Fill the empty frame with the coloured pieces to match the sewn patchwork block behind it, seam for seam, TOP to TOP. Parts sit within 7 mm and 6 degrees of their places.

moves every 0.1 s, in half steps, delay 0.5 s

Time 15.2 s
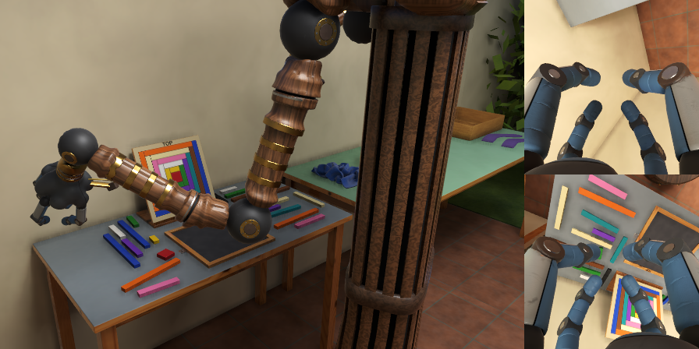C522 R534613701500600500406500466048t500466679i534500678m500534678r466500678e624489709 L370632517453576545575561475047t500533679i534500678m500467678r467500678e497624488

L516486472486516509500e499496474
L517490463481516509500e496494472
L517494456480516507500e496494472
L518496451477516508500e496492472
L519496447474516506500e497490470
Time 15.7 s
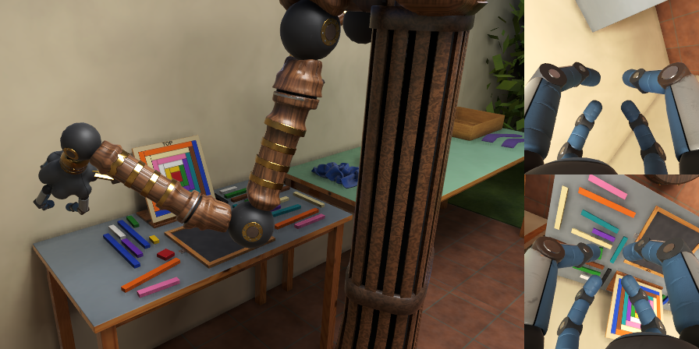C522 R534613701500600500406500466048t500466679i534500678m500534678r466500678e624489709 L373624520453570554567568470047t500533679i534500678m500467678r467500678e498624483

L520498445472516504500e497490470
L520500445473516503500e497492473
L520500445473516503500e499494474
L520500448476514502500e500492473
L522500449477512501500e502492474
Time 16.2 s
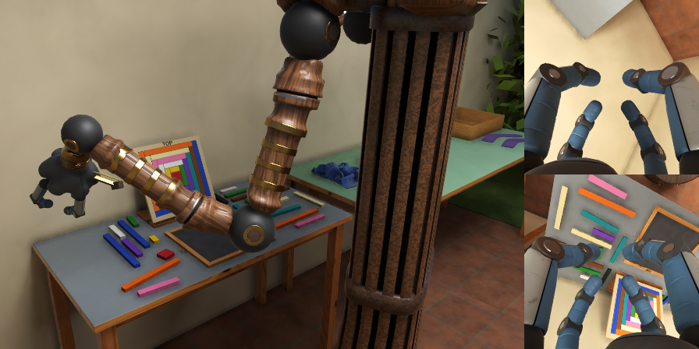C522 R534613701500600500406500466048t500466679i534500678m500534678r466500678e624490709 L378622510454575548555566449047t500533679i534500678m500467678r467500678e499623476

L523500452478512499500e499492477
L520500455480512497500e498494479
L518500461481510499500e500494480
L517500463484508498500
L516498467487508498500
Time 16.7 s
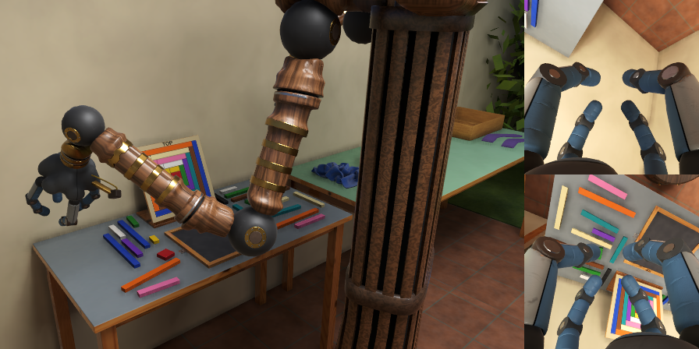C522 R534613701500600500406500466048t500466679i534500678m500534678r466500678e624490709 L383622495457584534543552426047t500533679i534500678m500467678r467500678e499622470

L516498472488506499500
L513498475490506497500
L513500479492506497500
L510500483494504498500
L507500488496502499500
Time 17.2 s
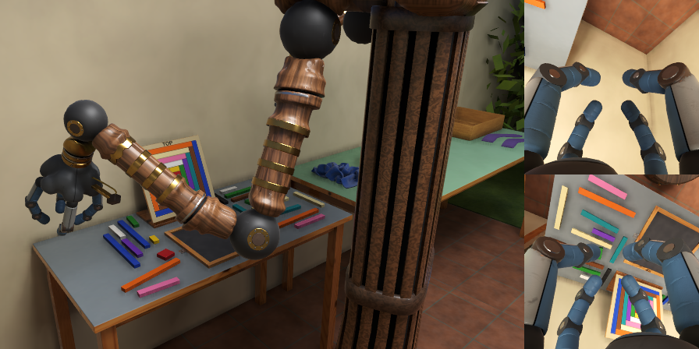C522 R534613701500600500406500466048t500466679i534500678m500534678r466500678e624490709 L388622484460589522535537414047t500533679i534500678m500467678r467500678e501620465

L504498491
hold
hold
L517496500498500496500
L534492500496500492500e502498494
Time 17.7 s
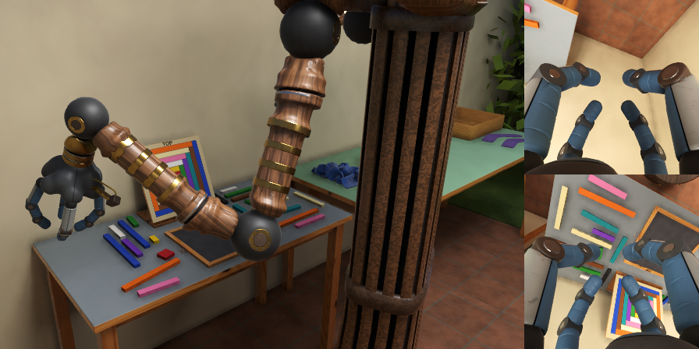C522 R534613701500600500406500466048t500466679i534500678m500534678r466500678e624490709 L391622478463591517531529409047t500533679i534500678m500467678r467500678e501620463

L544488500495500489500e502492477
L548484498493502485500e502472432
L551484498492502484500e504448392
L555486496493502483500e504430372
L557488497495502479500e499420376
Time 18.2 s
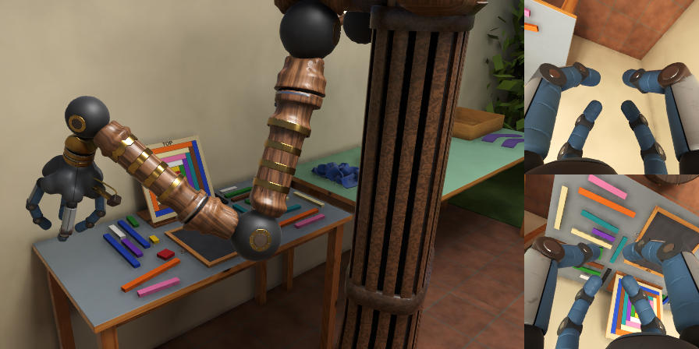C522 R534613701500600500406500466048t500466679i534500678m500534678r466500678e624490709 L393622477464592515531527409047t500533679i534500678m500467678r467500678e501620462

L558486498494502478500e490414389
L564482500492502477500e485408398
L572482500493502475500e483402404
L569482501494502478500e484408419
L557484500496500482500e487426443
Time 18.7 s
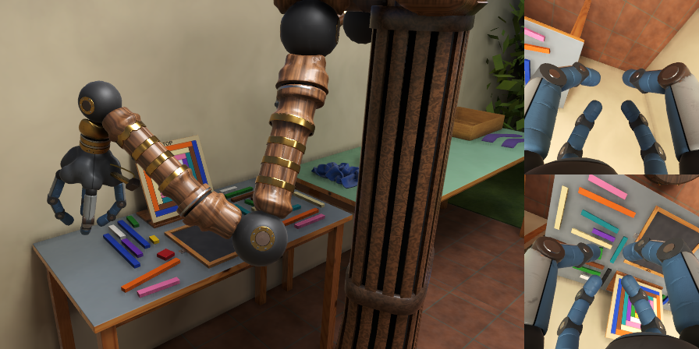C522 R534613701500600500406500466048t500466679i534500678m500534678r466500678e624490709 L406618478476597509533517407047t500533679i534500678m500467678r467500678e504611443

L537488500498500489500e490450466
L518494499
hold
L501500498
hold
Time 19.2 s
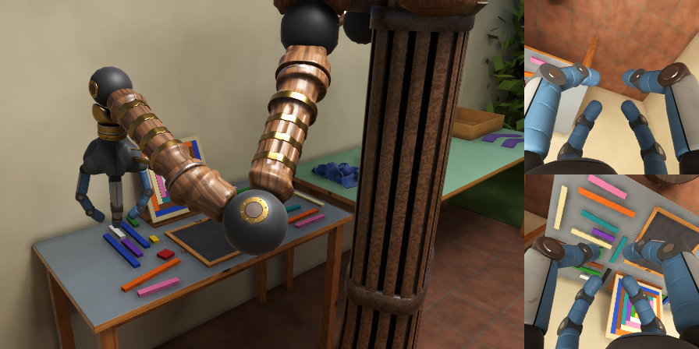C522 R534613701500600500406500466048t500466679i534500678m500534678r466500678e624490709 L424614477495600501534502406047t500533679i534500678m500467678r467500678e501587417

hold
hold
L503498500
hold
L503500500
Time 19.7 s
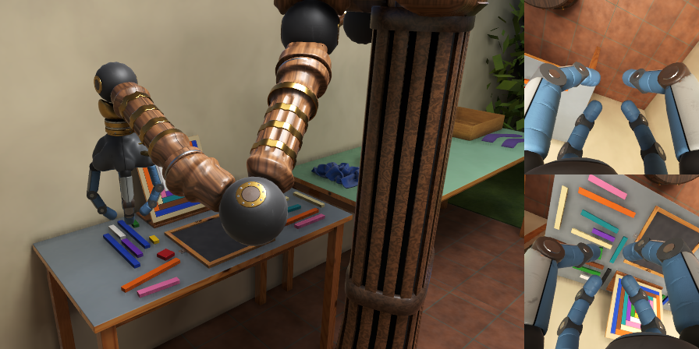C522 R534613701500600500406500466048t500466679i534500678m500534678r466500678e624490709 L429613477499600500534500406047t500533679i534500678m500467678r467500678e501581412

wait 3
B505500495
B513500485
B523500474
B532500464
B540499456
B546499449
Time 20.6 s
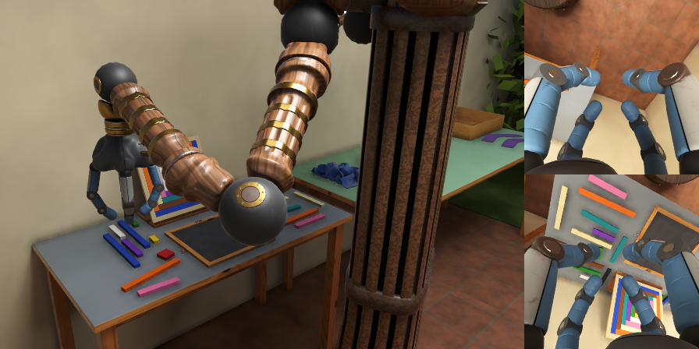C522 R534613701500600500406500466048t500466679i534500678m500534678r466500678e624490709 L429613478500600500534500406047t500533679i534500678m500467678r467500678e501581412

B549498446
L502498501498500499500 B550498444
B549498445
B546499448
B540499454
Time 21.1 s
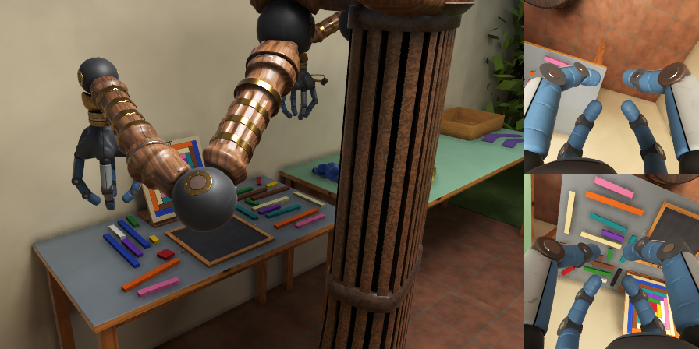C522 R539612710500600500403500476048t500466679i534500678m500534678r466500678e629490709 L411613499499600500524500403047t500533679i534500678m500467678r467500678e475581427

B533499462
B525500472
B515500482
hold
L504498493
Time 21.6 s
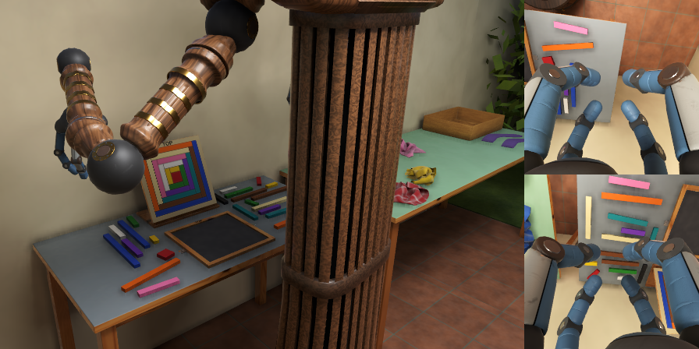C522 R549613727500600500400500497048t500466679i534500678m500534678r466500678e638490707 L381613547500600499503499400047t500533679i534500678m500467678r467500678e429581463

hold
hold
hold
hold
hold
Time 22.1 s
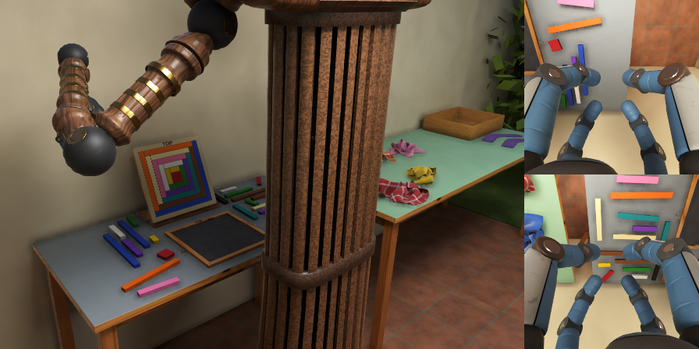C522 R556613734500600500400500506048t500466679i534500678m500534678r466500678e643489705 L371613571500600499494499400047t500533679i534500678m500467678r467500678e411581481

hold
hold
hold
L503500497
R500506500e497508503 L500506500e495506503
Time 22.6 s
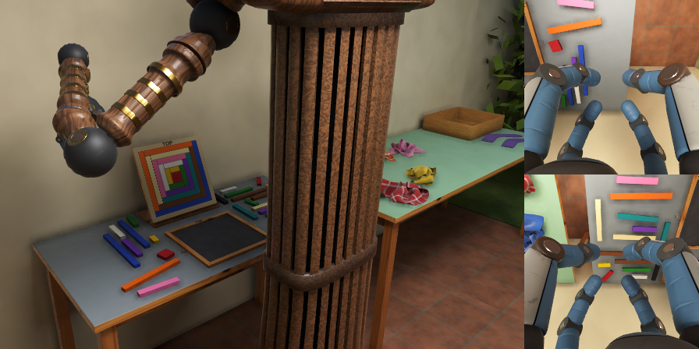C522 R556613733500600500400500506048t500466679i534500678m500534678r466500678e642490706 L372613570500600499494499400047t500533679i534500678m500467678r467500678e411581481

R498516500e497518503 L500516500e495516503
R498526500e498528502 L500526500e498526502
R500532498e500534502 L500534498e498534502
R503542497e500542502 L501542496e500542502
R503550497e499550504 L503550497e504546501
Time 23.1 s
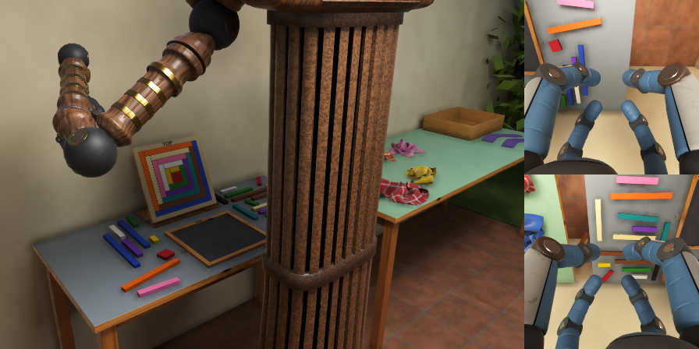C522 R557613733500600500400500506048t500466679i534500678m500534678r466500678e642490705 L372613569500600499494499400047t500533679i534500678m500467678r467500678e411581481

R503548497e499550504 L503548497e502544500
R500544498e499546504 L500544498e500542502
R500542498e497544503 L500542498e500542502
R500538498e498540502 L500538498e498540502
R500538498e500540502 L500538498e498540502
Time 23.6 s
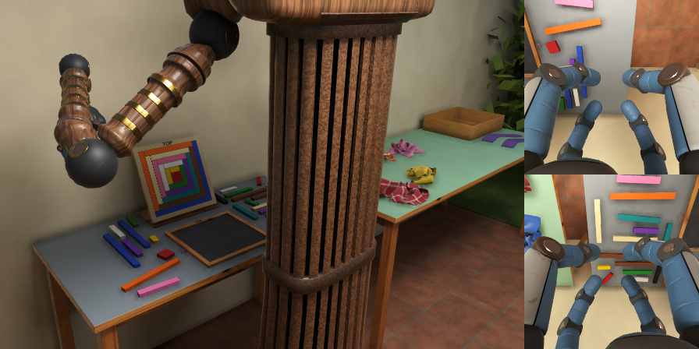C522 R556621733500600500400500506048t500466679i534500678m500534678r466500678e642498706 L372621570500600499494499400047t500533679i534500678m500467678r467500678e411589481

R500536498e500540502 L502536498e498538502
R502534498e498538502 L502536498e498538502
R502538498e498540502 L500538498e498538502
R500538498e498540502 L500538498e498540502
R500540498e498542502 L500540498e498540502
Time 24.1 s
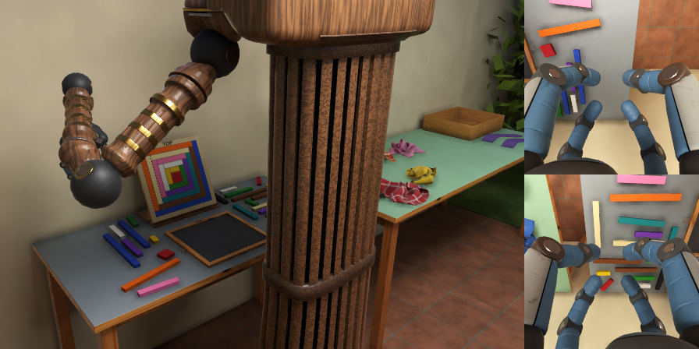C522 R556634733500600500400500506048t500466679i534500678m500534678r466500678e642510706 L372634570500600499494499400047t500533679i534500678m500467678r467500678e412600481

R500538498e498540502 L500538498e498540502
R500538498e500540502 L503538497e498540502
R500540498e500542502 L503542497e500542500
R503540497e500542502 L500542498e498542502
R503538497e500542502 L500538498e498540502
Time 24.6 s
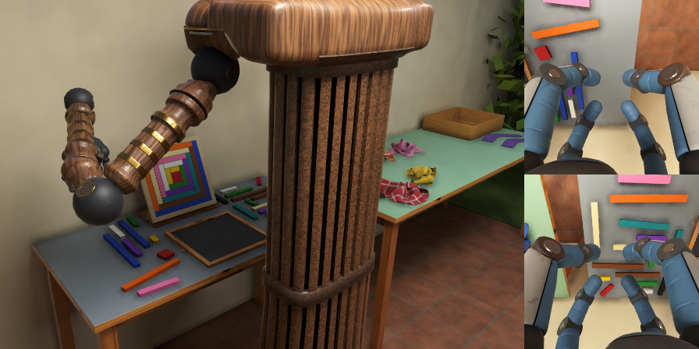C522 R556644733500600500400500506048t500466679i534500678m500534678r466500678e642521706 L372645570500600499494499400047t500533679i534500678m500467678r467500678e412611481

R500538498e500540502 L500536498e498538502
R500538498e498540502 L502538498e498538502
R500538498e498540502 L502540498e498540502
R500534498e498538500 L500536498e496540501
R500526498e498530498 L500526498e491536502
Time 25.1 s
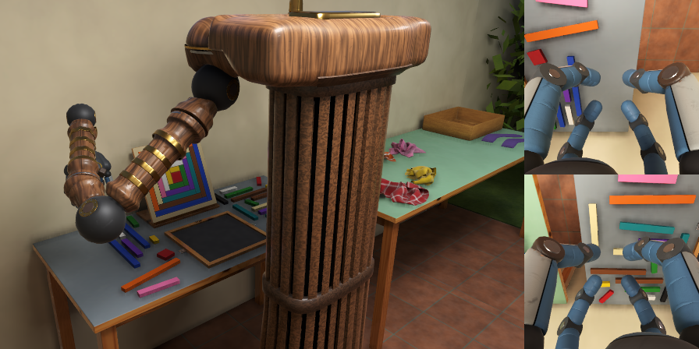C522 R556655733500600500400500506048t500466679i534500678m500534678r466500678e642532706 L372656570500600499494499400047t500533679i534500678m500467678r467500678e412622481

R502516498e498520498 L500516498e493524503
hold
hold
hold
hold
